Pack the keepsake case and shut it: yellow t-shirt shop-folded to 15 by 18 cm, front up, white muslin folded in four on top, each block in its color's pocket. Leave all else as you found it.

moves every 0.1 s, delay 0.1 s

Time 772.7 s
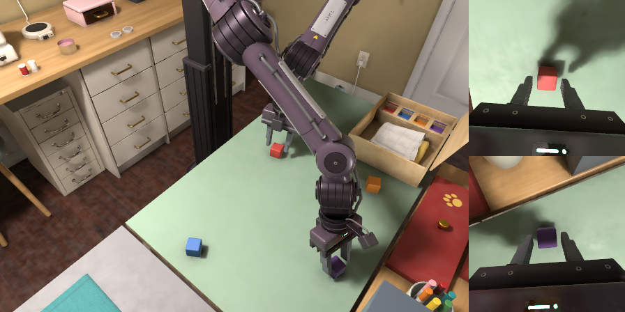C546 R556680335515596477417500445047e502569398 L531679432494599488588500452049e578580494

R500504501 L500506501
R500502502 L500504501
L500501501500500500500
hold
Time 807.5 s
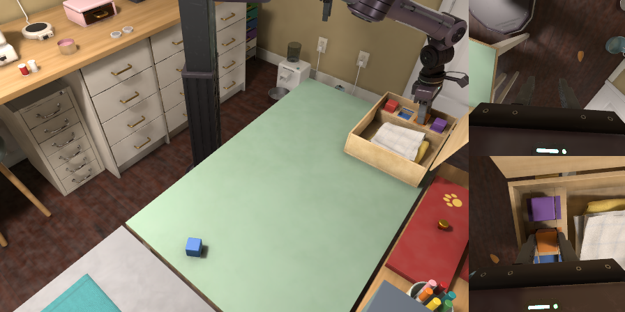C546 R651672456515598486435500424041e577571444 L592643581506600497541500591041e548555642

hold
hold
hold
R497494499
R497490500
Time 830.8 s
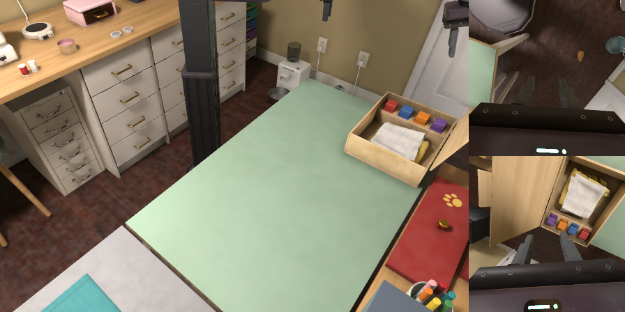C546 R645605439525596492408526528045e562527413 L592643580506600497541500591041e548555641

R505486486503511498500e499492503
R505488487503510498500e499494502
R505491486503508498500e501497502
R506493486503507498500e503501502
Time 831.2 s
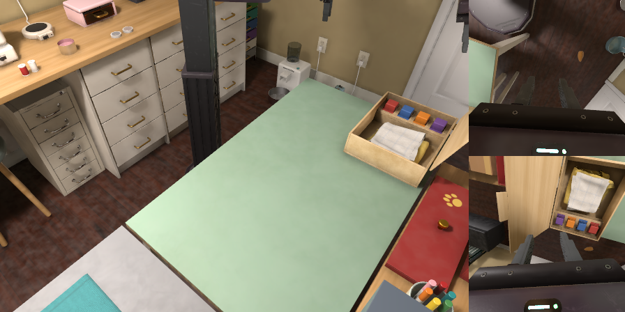C546 R648599433527596492414528543045e560524413 L592643580506600497541500591041e548555641

R508495485502507499500
R508496484502507499500
R509495484502507499500
R509495483502507499500
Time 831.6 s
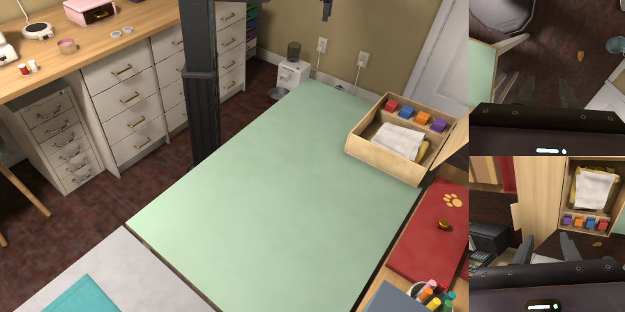C546 R652597427528596493420527553045e560524413 L592643580506600497541500591041e548555641

R509496484502506499500
R508497485502505499500
R506498488502504499500
R504498491501503499500
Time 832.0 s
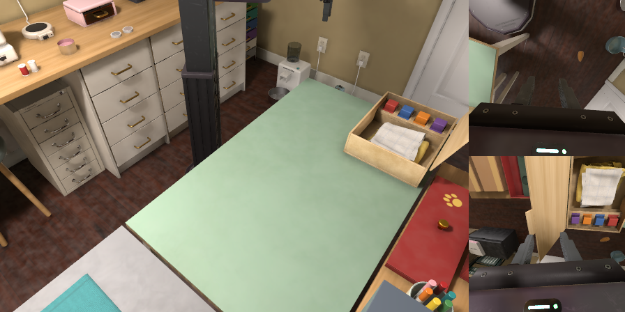C546 R656596420528596494425526561045e562525415 L592643580506600497541500591041e548555641

R503498494
R500499497500501500500
hold
R498499501
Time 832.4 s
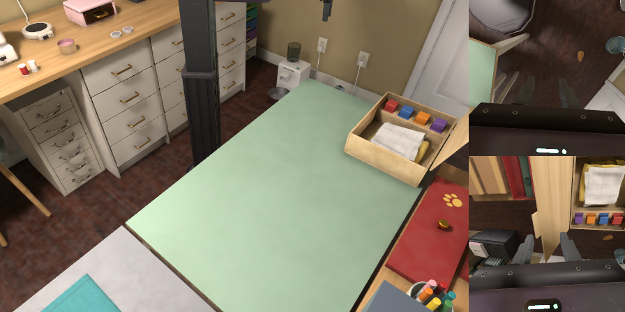C546 R658595417528596494427526563045e563525416 L592643580506600497541500591041e548555642

hold
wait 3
R498500501
hold
hold
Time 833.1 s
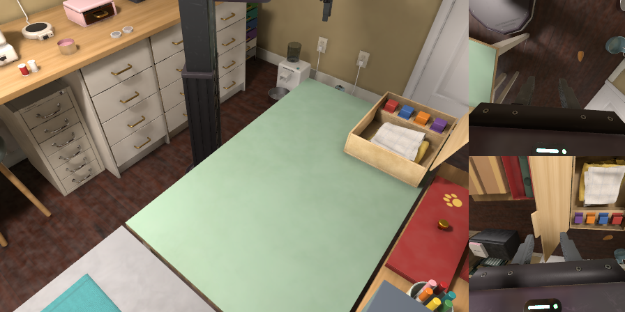C546 R657595418528596494427526563045e563525416 L592643580506600497541500591041e548555642

hold
R500501498
R502502497
R504503496
R506504495500500500497
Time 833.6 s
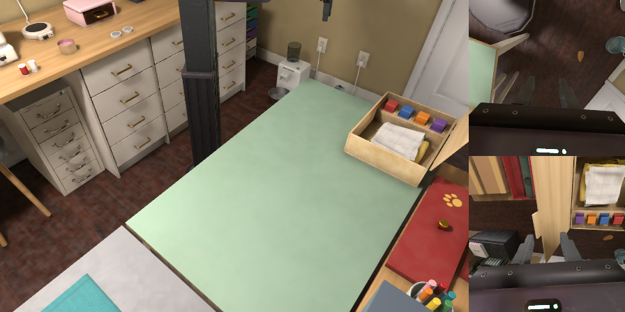C546 R659596417528596494427526563045e564526416 L592643580506600497541500591041e548555642

R506506495
R506506496
R505507495
R504507496
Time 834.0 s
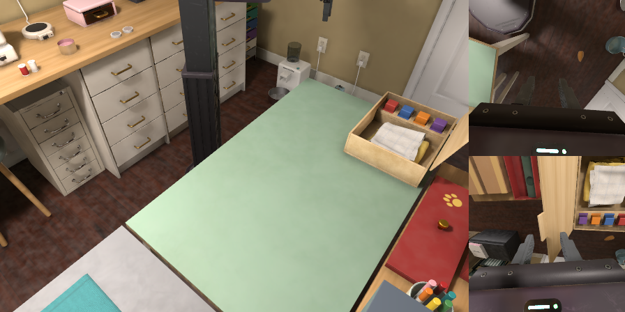C546 R662599415528596494427526563045e567528419 L592643580506600497541500591041e548555641

R502509496500500499494
R502511497500500499491
R502512497
R501513497500500500488
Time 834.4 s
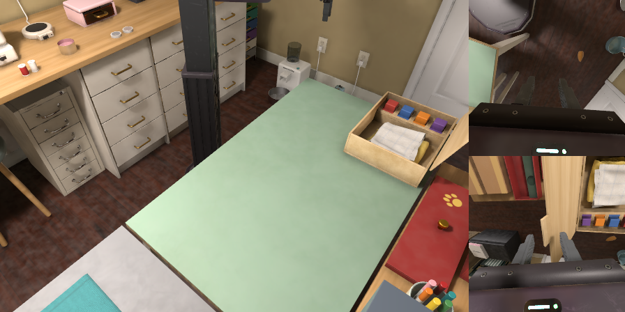C546 R664603413529596494427526563037e569530421 L592643580506600497541500591041e548555642

R501514498
R500512498500500500497
R499509498
R499505498
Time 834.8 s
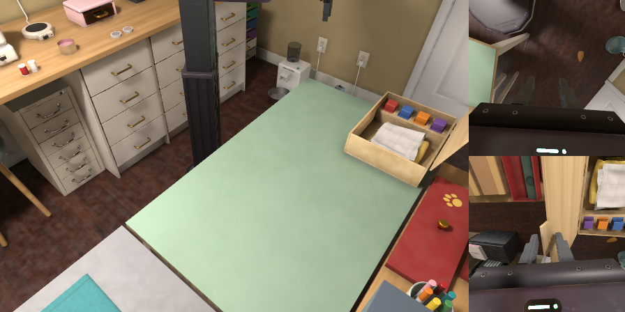C546 R665609412528596494427526563029e571534422 L592643580506600497541500591041e548555641

R498503500
hold
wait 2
R497499500500500500497
R496499501
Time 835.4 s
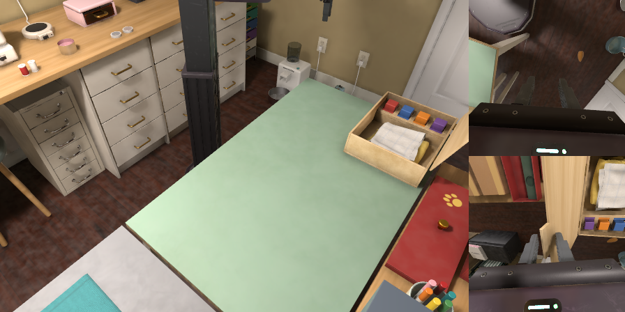C546 R666611412528596494427526563029e571535423 L592643580506600497541500591041e548555642

R495498502500500499500
R494498503
R493498504499500499500
R492497505499500499500
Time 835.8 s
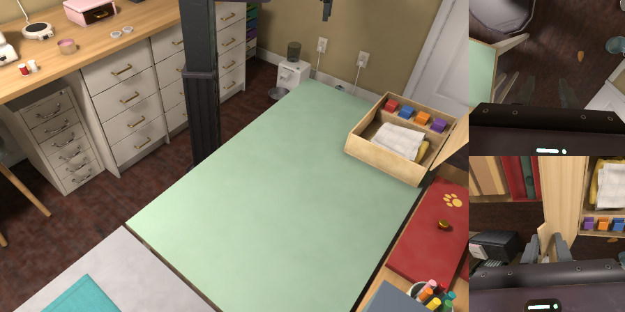C546 R664610413529595494427526563026e569534420 L592643580506600497541500591041e548555642

R490497506499500499500
R489497507499500498500
R487497509499500498500e490494490
R486497510499500498500
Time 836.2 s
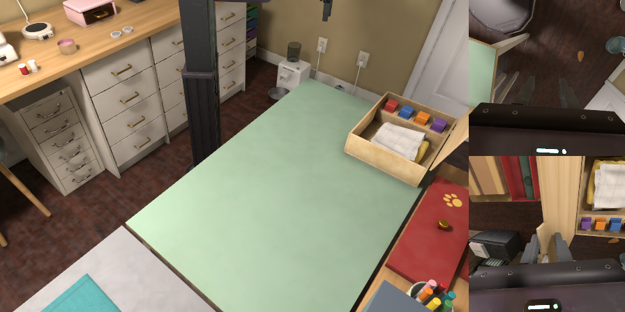C546 R661609416531595492427529562026e565533415 L592643580506600497541500591041e548555642

R485497511498500497500
R484497512498500497500
R483498513498500497500
R483499514498499497500
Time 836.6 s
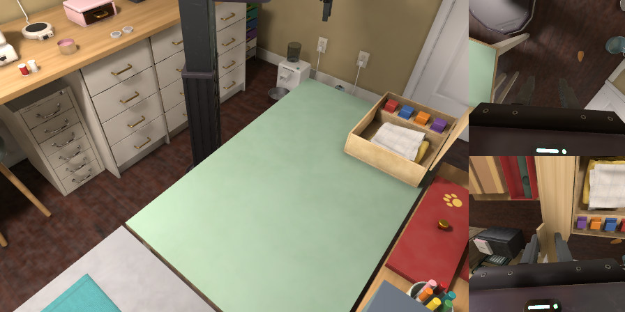C546 R655608420535593489429534562026e560531410 L592643580506600497541500591041e548555642

R483500514499499498500
R482501514499500498500
R482502513498500497500
R483503513498500497500
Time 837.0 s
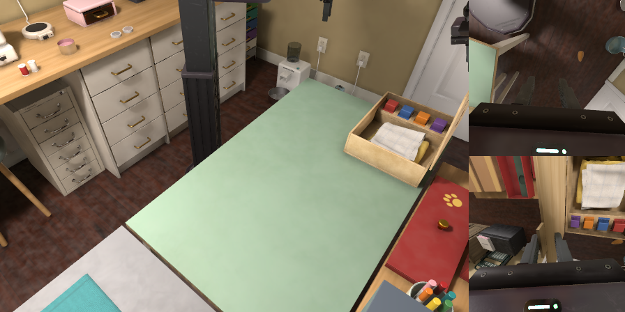C546 R648608427539591487430538560026e555531405 L592643580506600497541500591041e548555641

R483503513498500497500
R483504513498500497500
R483505513498500497500
R483506513498500497500
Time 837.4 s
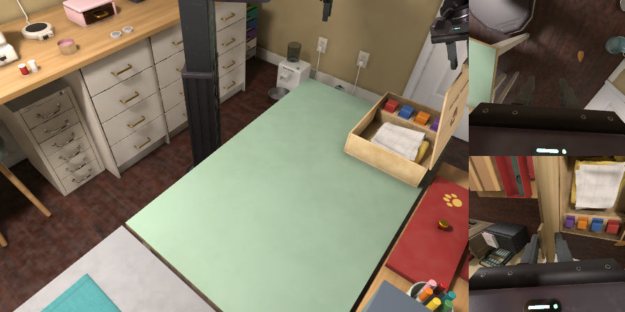C546 R641610433543589484432544559026e552531402 L592643580506600497541500591041e548555641

R483507513498500497500e500499500
R484508513498499498500
R484508512498499498500
R484509512498500497500
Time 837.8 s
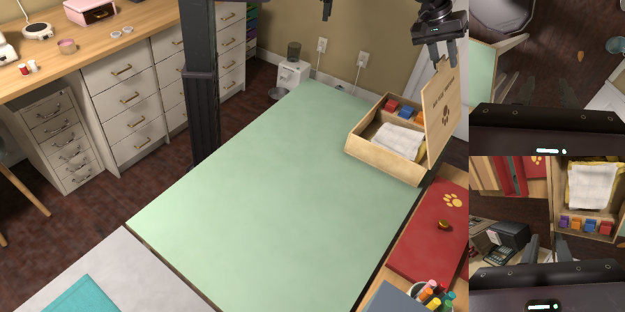C546 R635613439547586481434548557026e551531402 L592643580506600497541500591041e548555641

R485510511498500497500
R485510511498500497500
R485511511498500497500
R485512511498500497500
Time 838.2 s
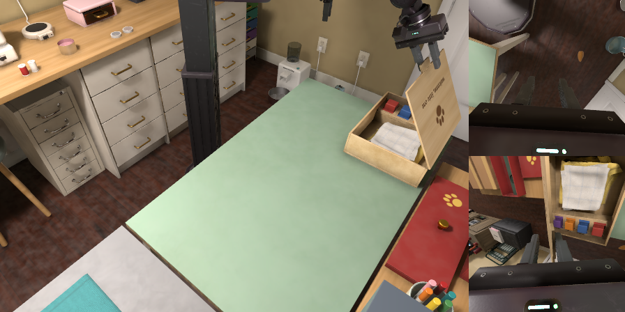C546 R628618444551583479436553555026e552533402 L592643580506600497541500591041e548555641

R486513510498499497500
R487513510498499497500
R487514510498500497500
R487515510498500497500e513504511
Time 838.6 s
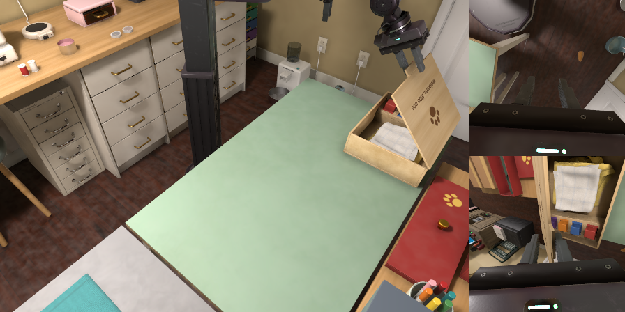C546 R623624449555580476438558553026e555536404 L592643580506600497541500591041e548555641

R488515509498500497500
R489515508498500497500
R489516508498500497500
R489516507498499497500
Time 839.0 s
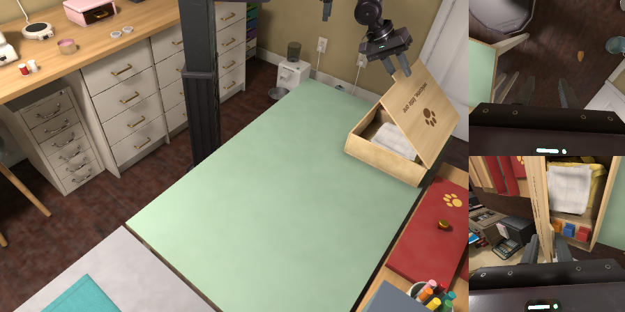C546 R618631453558577474441562551026e560538408 L592643580506600497541500591041e548555641

R490517507498499497500
R490518506498500497500
R491518506498500497500
R492518506498500497500e512514516
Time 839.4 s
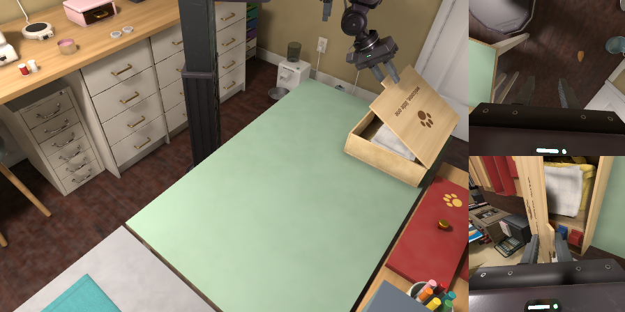C546 R614638456562573472443566549026e565544413 L592643580506600497541500591041e548555641

R492518505498500497500e511514516
R493518504498500497500e510515514
R494517503498500497500
R494516503498500497500
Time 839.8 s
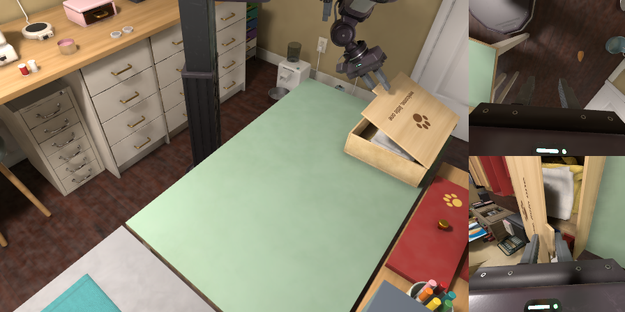C546 R611647459565570470446570546026e570551420 L592643581506600497541500591041e548555641

R495515502
R496514502499499498500
R497513501498499498500
R496512501498500498500e501515504
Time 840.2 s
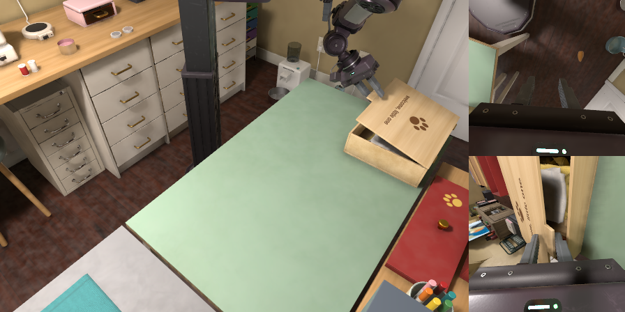C546 R610654460568567468448573544026e572558424 L592643580506600497541500591041e548555641

R497511501499500498500e498513501
R497510500e497509501
R498508500499500499500e500507503
R498507500499500499500
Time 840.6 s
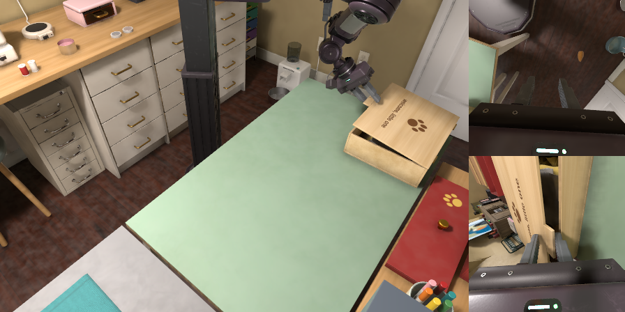C546 R609659461569564467450575543026e571564425 L592643580506600497541500591041e548555641

R499506500499500498500
R498506500
R499504500
R499503499
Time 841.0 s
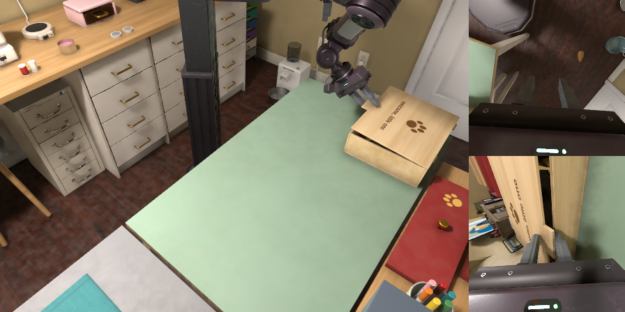C546 R609662461570563466452577542026e571567426 L592643581506600497541500591041e548555641

hold
R498500500
R499500500
R499500499500500499500
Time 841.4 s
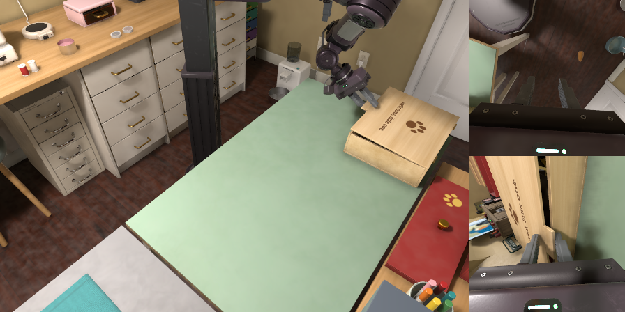C546 R609663461570563466452577542026e572567427 L592643581506600497541500591041e548555641

R499499499
hold
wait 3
R499501500
R499503500
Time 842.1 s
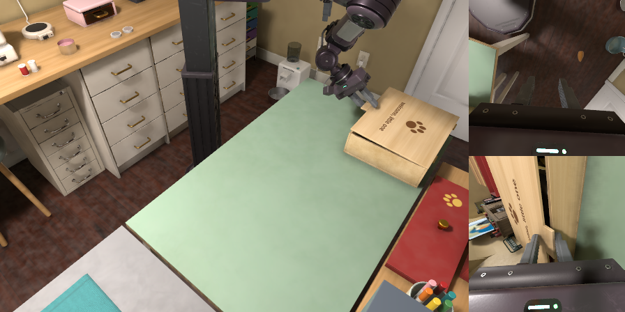C546 R609664461571562466452577542026e572567427 L592643581506600497541500591041e548555641

R499505499499500499500
R499505499
R498505499
R499504499500500499500
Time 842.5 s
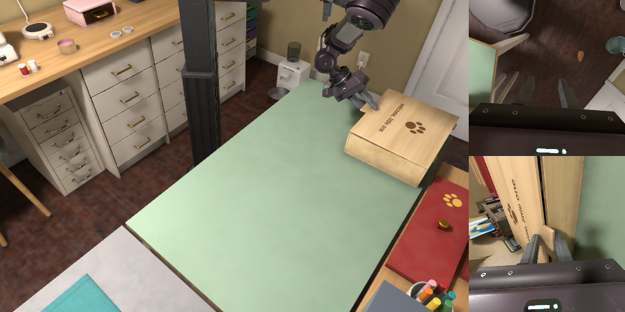C546 R609666461571561465453578541026e572568428 L592643581506600497541500591041e548555641

R499504499
R499503499
R498502500
R498503500
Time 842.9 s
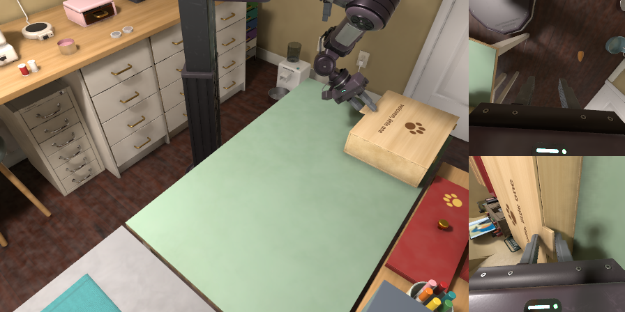C546 R609667461572560465454579541027e572569430 L592643581506600497541500591041e548555641

hold
hold
R497502500500499501503
R497501501500500501504
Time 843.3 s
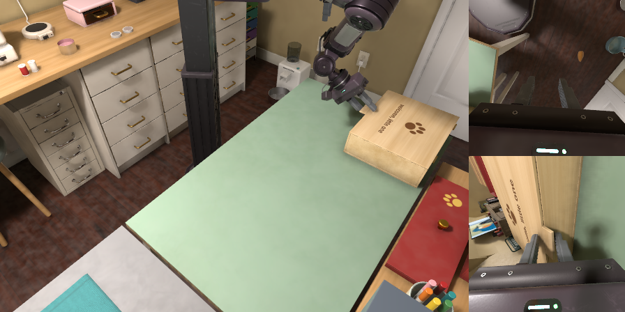C546 R609668461572560465454579540028e572569430 L592643581506600497541500591041e549555641

R495500502501500501500
R494498503501500501509
R494496504
R493495504501500500504
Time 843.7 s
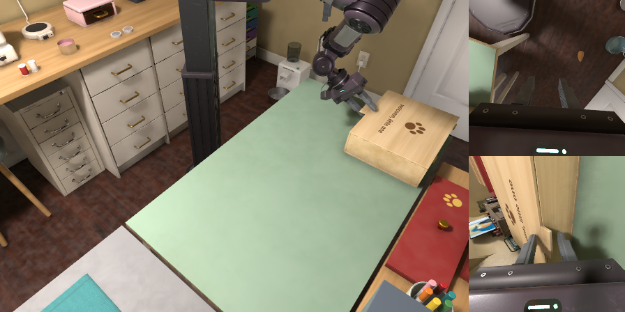C546 R608667462572560465453579540036e571571429 L592643580506600497541500591041e548555641

R492493505501500501500
R492492505501500501504
R491492506502500501500
R491492505502500501500e489509488
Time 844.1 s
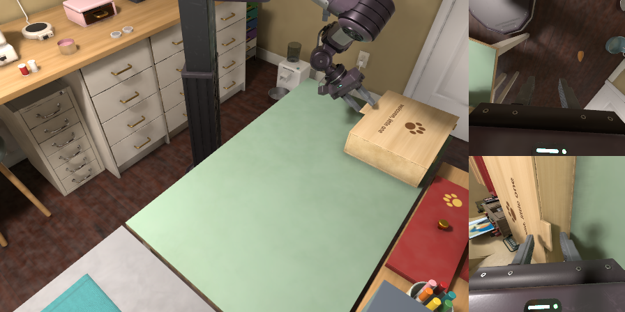C546 R605665464571562466452578541044e568574426 L592643581506600497541500591041e548555641

R491491505502500502500e484511486
R491490504502500503505e483511486
R489489505502500503500e481513486
R488489505503500503500e477515484
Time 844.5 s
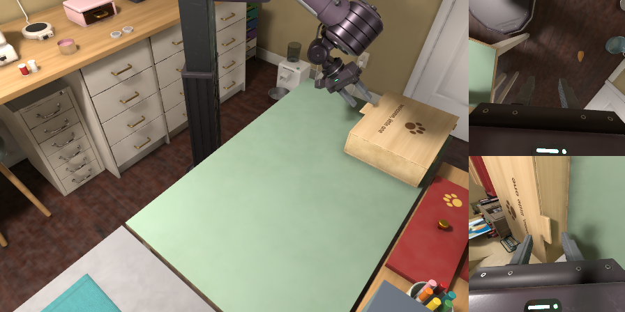C546 R602661466569565468450575543049e561579420 L592643580506600497541500591041e548555641

R487488504504500504500e472515484
R486486504504500505505e466520484
R485486503504500505500e460522487
R485486503504500505503e455524490
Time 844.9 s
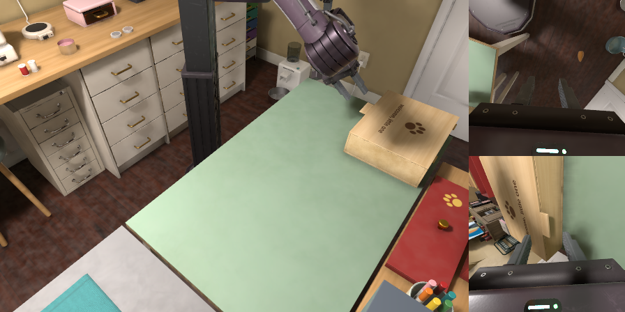C546 R597656468564571471445569547054e548588412 L592643580506600497541500591041e548555641

R485485503505500505500e450525496
R485484503505500505500e447526503
R486484503504500505500e445528511
R487485502504501505505e445529522
